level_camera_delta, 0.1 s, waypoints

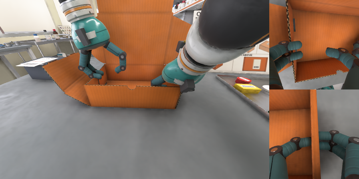R 113 173 259, 2 80 59, 100 1 -4, 8, tips 0 -12 127, 12 13 129, -12 13 128. L -81 125 269, 25 96 8, 97 -25 -5, 45, tips 0 31 129, 12 -31 131, -12 -30 131. Base. Head 0 34. Camera 192, 0 56 83, 100 0 0

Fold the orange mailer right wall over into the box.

R500520501499500500492t500503499i500495499m500496500 L498510499499499498506t500500501i500499501m500489504 B500500500 E501500
